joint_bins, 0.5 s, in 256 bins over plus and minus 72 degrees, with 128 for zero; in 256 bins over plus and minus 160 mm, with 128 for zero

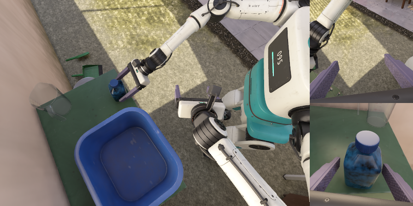R joints 90 -1 -118 52 -112 18 46, 723 111 51, 66 49 -57, 59 -80 0, 100. L joints -31 117 35 125 149 -40 125, 389 114 217, 13 -76 -64, -98 -17 0, 108. Torso joints 349. Camera 458 410 767, 10 -35 -93, -97 -23 -1

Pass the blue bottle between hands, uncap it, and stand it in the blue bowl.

124 127 128 125 124 126 130 199 128 128 128 128 128 128 128 215 128
